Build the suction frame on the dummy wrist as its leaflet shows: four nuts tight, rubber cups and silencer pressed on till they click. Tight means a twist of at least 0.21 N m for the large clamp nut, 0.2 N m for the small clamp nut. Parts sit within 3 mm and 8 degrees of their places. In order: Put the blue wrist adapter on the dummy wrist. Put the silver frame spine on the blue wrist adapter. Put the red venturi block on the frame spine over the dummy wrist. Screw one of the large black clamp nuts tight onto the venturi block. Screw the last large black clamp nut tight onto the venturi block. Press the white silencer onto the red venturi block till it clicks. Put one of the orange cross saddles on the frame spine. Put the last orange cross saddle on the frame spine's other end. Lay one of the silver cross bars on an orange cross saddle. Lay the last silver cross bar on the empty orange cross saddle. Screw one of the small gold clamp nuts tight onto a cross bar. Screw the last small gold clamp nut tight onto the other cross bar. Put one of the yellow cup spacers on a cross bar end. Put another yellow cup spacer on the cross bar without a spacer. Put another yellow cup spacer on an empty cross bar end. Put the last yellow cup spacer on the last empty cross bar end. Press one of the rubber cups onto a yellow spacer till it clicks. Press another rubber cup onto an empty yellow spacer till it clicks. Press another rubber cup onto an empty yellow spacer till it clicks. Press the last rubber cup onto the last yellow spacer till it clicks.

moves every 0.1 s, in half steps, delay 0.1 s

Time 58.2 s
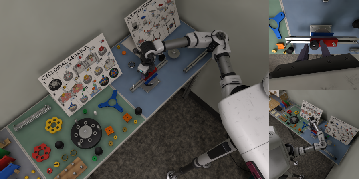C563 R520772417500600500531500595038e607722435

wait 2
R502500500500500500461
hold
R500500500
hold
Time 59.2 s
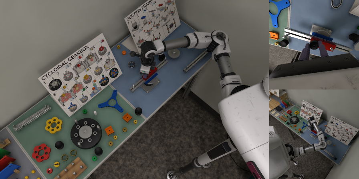C563 R520772417500600500528500596029e608722435

R500500500500590500500
R500500500500612500500
R500500500500616500500
R500500500500616500500e502492500
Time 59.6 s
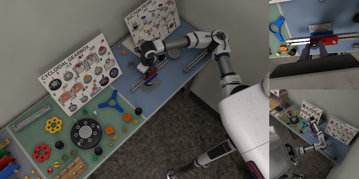C563 R520772417500600500578500563029e608721435

R500500500500616500500
R498500498500616502500
R498500498500616502500
R498500498500618502500
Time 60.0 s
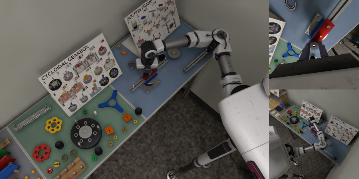C563 R520772417500600501599500485029e608718435

R498500498500618502500e498492498
R496500498500616502500
R498500500500616502500
R498500500500616502500
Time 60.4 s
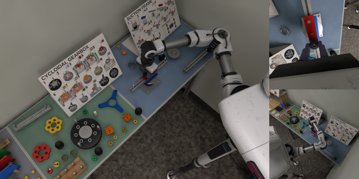C563 R520772417500600500555500417029e608716435

R496500500500616502500
R496500500500616502500
R496502500500618502500
R498502502502618502500
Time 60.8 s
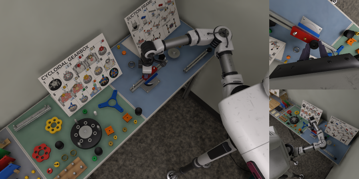C563 R520772417500600500476500403029e608712434

R498502502502616502500
R498502502500616502500e498486496
R496502502500616500500
R498502502500618500500
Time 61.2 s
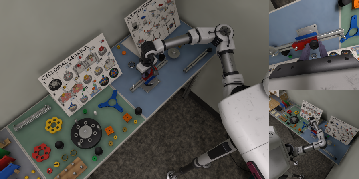C563 R520772417500600500412500453029e608708433

R498502502502618502500
R498502502502616500500
R498502502500616500500
R498502502500616502500e499480494
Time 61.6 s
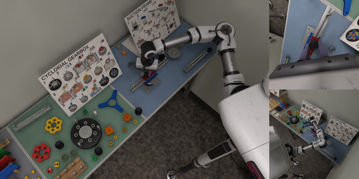C563 R520772417501600500406500533028e608703432

R498502502502610502500
R498502502502572500500
hold
hold
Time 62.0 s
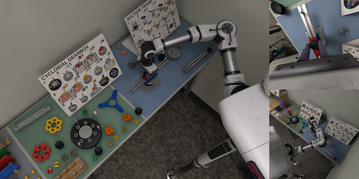C563 R520772417501600500443500582029e607700431

hold
R498502502500500502510
hold
hold
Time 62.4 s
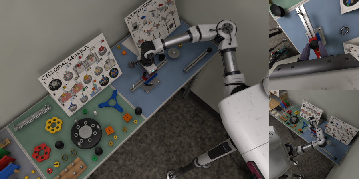C563 R520772417500600500444500583029e608700431

hold
R500500500
hold
R500498500502474500500
